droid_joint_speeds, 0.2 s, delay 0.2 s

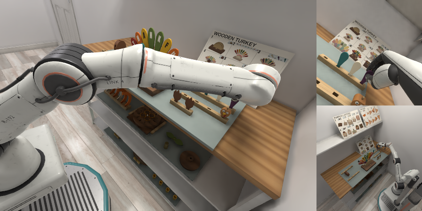R joints 34 46 49 41 59 -87, 856 -315 957, 40 10 -91, 89 21 41, 11, tips 23 69 171, 30 102 178, 5 102 178, -14 57 94, -31 56 85. Torso joints 335. Base. Camera 253 -458 1297, 54 54 -65, 77 -62 12

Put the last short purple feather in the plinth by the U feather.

[0.00, 0.00, 0.00, 0.00, 0.00, 0.00, 1.00, 0.000, 0.000, 0.000, 0.000, -0.009, -0.004, 0.000, -0.010, -0.004, 0.000, 0.000, 0.000, 0.000, 0.000, 0.000, 0.000, 0.000, 0.000, 0.00]
